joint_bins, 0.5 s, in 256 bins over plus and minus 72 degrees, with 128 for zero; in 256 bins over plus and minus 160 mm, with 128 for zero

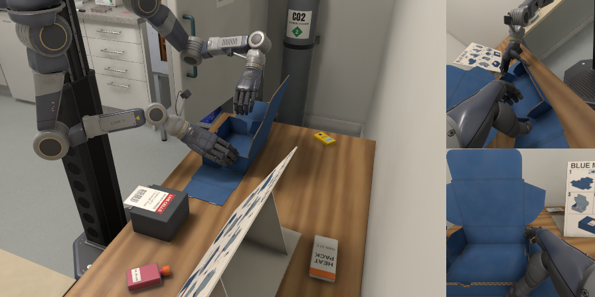R joints -70 -7 32 100 -20 -43 77, 449 21 865, 26 56 -78, 95 -31 9, 96, tips 16 -26 115, 22 116 117, 3 121 116, -13 115 117, -28 112 96. L joints 58 44 -62 80 79 -96 -79, 448 235 915, 0 -5 -100, 0 100 -5, 52, tips 15 -13 125, 21 -80 125, 4 -81 125, -12 -81 122, -28 -83 109. Torso joints 641. Base. Camera 841 -853 1507, -33 76 -56, 92 39 -1

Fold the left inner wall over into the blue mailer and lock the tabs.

128 128 128 128 128 128 128 255 128 130 130 128 126 130 128 126 130 128 126 130 128 126 130 139 140 134 99 140 116 98 139 128 128 128 128 128 128 128 128 128 128 128 128 128 128 128 128 128 128 128
